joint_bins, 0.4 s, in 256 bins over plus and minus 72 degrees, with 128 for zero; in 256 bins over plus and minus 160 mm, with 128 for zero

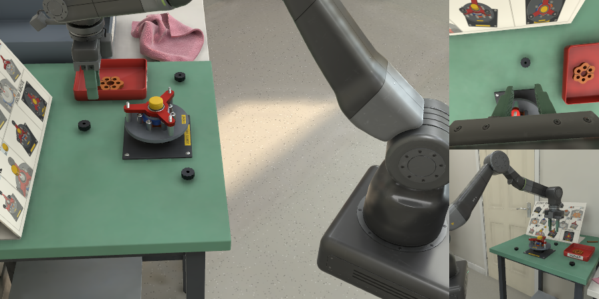R joints -16 51 55 0 75 -19, 688 114 953, 0 -1 -100, 58 -82 0, 36. Torso joints 432. Base. Camera -81 912 1705, 38 -66 -64, -85 -52 3

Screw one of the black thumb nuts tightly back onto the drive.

127 141 122 128 121 128 84 128 128 128 128
